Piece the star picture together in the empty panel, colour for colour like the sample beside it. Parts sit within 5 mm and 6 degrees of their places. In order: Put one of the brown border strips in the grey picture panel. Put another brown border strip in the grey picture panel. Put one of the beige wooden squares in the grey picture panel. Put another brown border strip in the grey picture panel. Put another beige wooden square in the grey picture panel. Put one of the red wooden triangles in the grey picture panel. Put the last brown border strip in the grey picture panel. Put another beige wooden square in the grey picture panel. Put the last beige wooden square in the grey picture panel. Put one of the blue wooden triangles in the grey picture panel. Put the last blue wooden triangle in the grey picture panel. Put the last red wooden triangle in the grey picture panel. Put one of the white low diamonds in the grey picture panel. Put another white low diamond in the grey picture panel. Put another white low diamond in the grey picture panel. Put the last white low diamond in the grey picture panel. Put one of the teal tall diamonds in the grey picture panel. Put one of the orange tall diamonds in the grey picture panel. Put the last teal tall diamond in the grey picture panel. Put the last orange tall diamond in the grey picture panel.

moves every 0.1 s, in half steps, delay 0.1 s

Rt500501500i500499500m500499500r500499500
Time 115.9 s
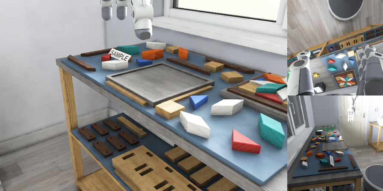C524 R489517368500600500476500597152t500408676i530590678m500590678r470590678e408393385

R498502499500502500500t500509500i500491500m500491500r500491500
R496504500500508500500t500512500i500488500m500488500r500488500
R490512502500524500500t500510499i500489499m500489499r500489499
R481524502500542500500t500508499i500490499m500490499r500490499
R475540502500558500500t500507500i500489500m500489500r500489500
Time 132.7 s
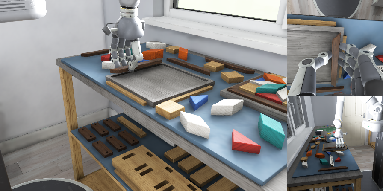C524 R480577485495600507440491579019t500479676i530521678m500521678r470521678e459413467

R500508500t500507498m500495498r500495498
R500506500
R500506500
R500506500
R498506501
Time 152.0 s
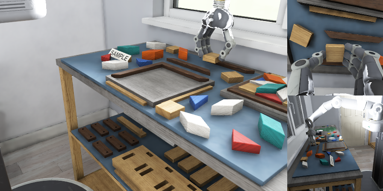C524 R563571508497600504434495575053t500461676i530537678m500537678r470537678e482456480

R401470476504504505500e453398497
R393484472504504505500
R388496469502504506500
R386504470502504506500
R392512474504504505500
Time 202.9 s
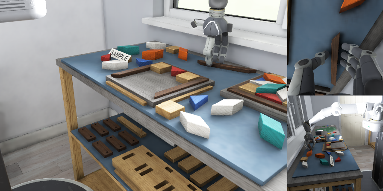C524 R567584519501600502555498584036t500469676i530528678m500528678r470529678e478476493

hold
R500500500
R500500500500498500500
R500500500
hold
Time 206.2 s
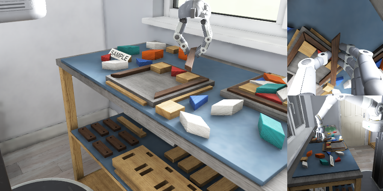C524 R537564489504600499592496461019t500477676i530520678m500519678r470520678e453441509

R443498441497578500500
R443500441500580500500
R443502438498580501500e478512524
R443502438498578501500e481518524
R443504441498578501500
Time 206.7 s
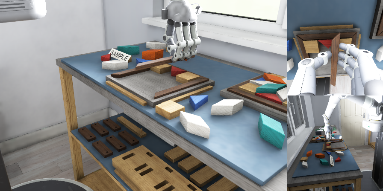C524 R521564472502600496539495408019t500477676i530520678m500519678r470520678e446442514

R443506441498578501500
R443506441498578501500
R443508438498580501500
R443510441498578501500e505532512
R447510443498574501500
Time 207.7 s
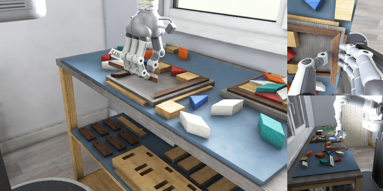C524 R495568444495600496424494435019t500477676i530520678m500519678r470520678e448452518

R496502498
R499504498
hold
hold
hold
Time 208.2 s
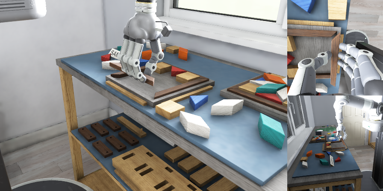C524 R494569443494600496421493440019t500477676i530520678m500519678r470520678e449453518

R502510499501500502500
R503522500501498504500
R502526499
R500526500
R498524501
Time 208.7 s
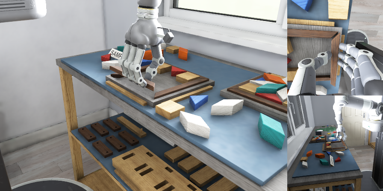C524 R494574443492600496421491439019t500477676i530520678m500519678r470520678e451456517

R500522500
R503516500
R503512500
R501508502
R501506502
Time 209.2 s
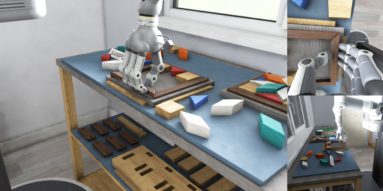C524 R494579443492600496421491439019t500477676i530520678m500519678r470520678e453460517

R501506502
R500506500e498512504
R500506500
R500504500
R500504500
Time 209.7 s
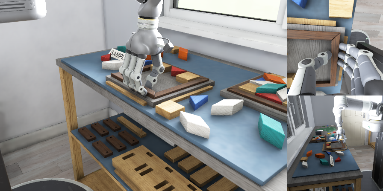C524 R494580443492600496421491439019t500477676i530520678m500519678r470519678e453462518

hold
hold
Rt500503499i500498500m500497499r500499499
R499504498t500501500i500499500m500500501r500501500
Rt500499500i500502500m500502500r500502500
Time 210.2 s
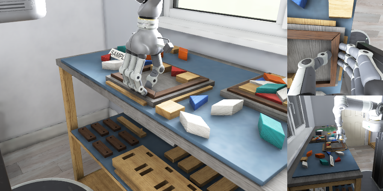C524 R494580443492600496421491439019t500476676i530520678m500519678r470520678e453462518

Rt500498500i500503500m500503500r500503500
Rt500497499i500505500m500505500r500504500
Rt500496499i500506500m500507500r500506500
Ri500507501m500508501r500506501
Rt500498500i500507501m500507501r500506500
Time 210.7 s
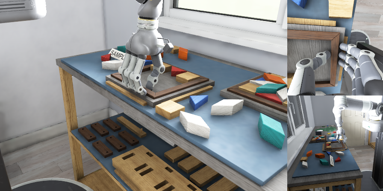C524 R494580443492600496421491439028t500472676i530523677m500523677r470524678e453462518

Rm500506501
Ri500505502m500503501r500501500
Ri500505502m500499500r500499500
Rr500498500
Ri500505502m500498500
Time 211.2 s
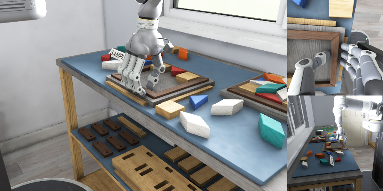C524 R494580443492600496421491439034t500471676i530528678m500528678r470528678e453462518

R499500498i500499500
Ri500497499m500499500
R500492500t500491500i500506499m500509500r500509500
R500482500t500482501i500516500m500517500r500518501
R503464495t500484500i500515500m500516500r500516500
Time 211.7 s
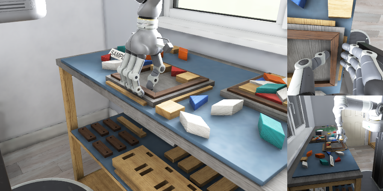C524 R494580443492600496421492439041t500467676i530532678m500532678r470531678e453462518

R510444484
R526438463500500497500
R542448436500498497500
R555468417502496499500
R560488410502496499500
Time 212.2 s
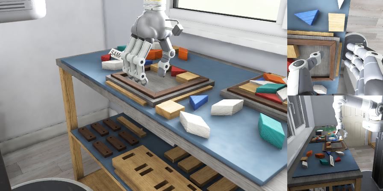C524 R503565430494600497422493438067t500454676i530545678m500544678r470544678e461452507

R554504421500498497500e564518439
R542512438500498497500
R526512460
R513508478
R506504492
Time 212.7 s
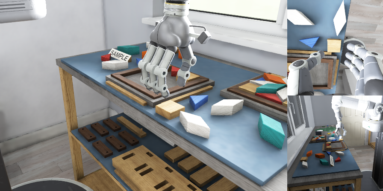C524 R513567416495600497423494436067t500454676i530545678m500544678r470544678e472455496

hold
R500500500499500498500
hold
hold
hold
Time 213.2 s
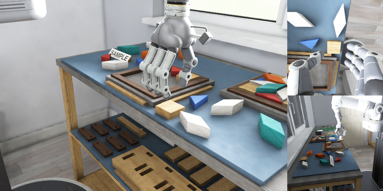C524 R513568415496600497423495436067t500454676i530545678m500544678r470544678e473456495

hold
R500506500
R498514501
R498530501
R498542501
R500546500
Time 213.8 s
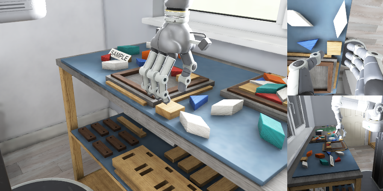C524 R513574415496600497423495436067t500454676i530545678m500544678r470544678e474460495

R501544502
R500536500
R500526500
R500516500
R500506500
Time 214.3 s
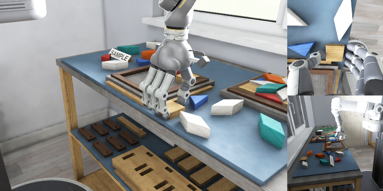C524 R513582415496600497423495436067t500454676i530545678m500544678r470544678e476465494

hold
hold
Rt500505500i500495500m500495500r500495500
R500500500
Rt500505500i500495500m500495500r500495500
Rt500505500i500495500m500495500r500495500
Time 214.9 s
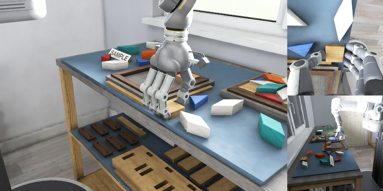C524 R513583415496600497423495436060t500457676i530541678m500541678r470541678e476465494

Rt500505500i500495500m500495500r500495500
Rt500501500i500495500m500495500r500495500
Rt500502500i500499500m500499500r500499500
Rt500507498i500498499m500497499r500498499
Rt500512498i500496499m500496499r500496499
Rt500513497i500494499m500494499r500495499
R500492500r500494499
R500480500t500512498i500493499m500493499e497494503
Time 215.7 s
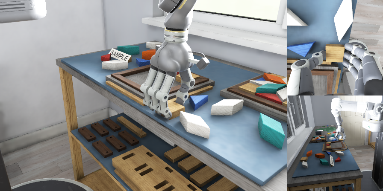C524 R513583415496600497423495436053t500460676i530537678m500537678r470537678e476465494

R497458505
R491434518
R479426544498502501500
R462438576498502504500
R453458602497502505500e414472581
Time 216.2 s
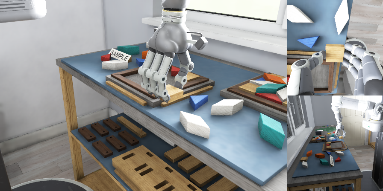C524 R511570420496600496423495437053t500460676i530537678m500537678r470537678e470456499

R447476615497502505500e400486586
R444490617497502505500e395494580
R444500617497502505500e393500572
R446508616498502504500e395506562
R448516612500502506500e402516554
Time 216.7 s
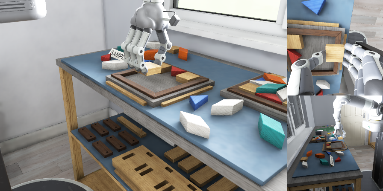C524 R497563450493599493422490439053t500460676i530537678m500537678r470537678e443452521

R455520598500502506500e414514541
R463522578498502504500
R476516552500500503500
R486510527
R496506511501500502500
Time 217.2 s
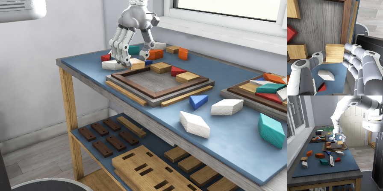C524 R485568473489599491421486440053t500460676i530537678m500537678r470537678e421456531

R500504503
R500504500
hold
hold
hold
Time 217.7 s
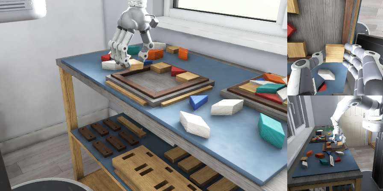C524 R485569475489599492421486440053t500460676i530537678m500537678r470537678e420457532

R502508499498500501500
R502516499
R503522500498498501500
R501524502
R498524501499500498500
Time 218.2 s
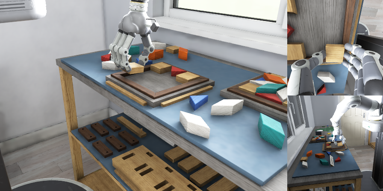C524 R485573475488599490422485440053t500460676i530537678m500537678r470537678e422459532

R499520498
R497516500
R496514501
R496512501
R496508501
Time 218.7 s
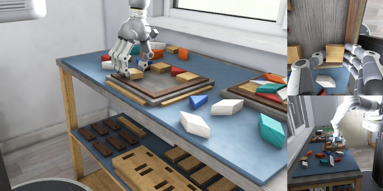C524 R484578475488599490421485440053t500460676i530537678m500537678r470537678e422463533

R497504500
R497502500
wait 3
Rt500506499i500497500m500497500r500497500
Rt500499500i500499500m500499500r500499500
Rt500498500i500501500m500502500r500502500
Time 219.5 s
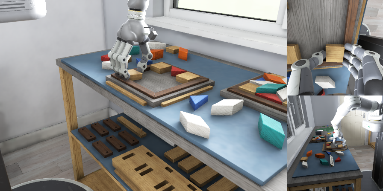C524 R484579475488599490421485440054t500460676i530537678m500537678r470537678e421464533

R499502498t500498500i500503500m500503500r500503500
Rt500497500i500504500m500504500r500504500
Rt500496500i500505500m500506500r500505500
Rm500506500r500505500
Rm500505500r500503500
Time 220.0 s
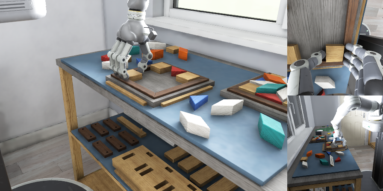C524 R483579475488599490421485440061t500456676i530541678m500541678r470541678e421464533

Rm500502500
Rm500499500
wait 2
R499498498
hold
R500500500
hold
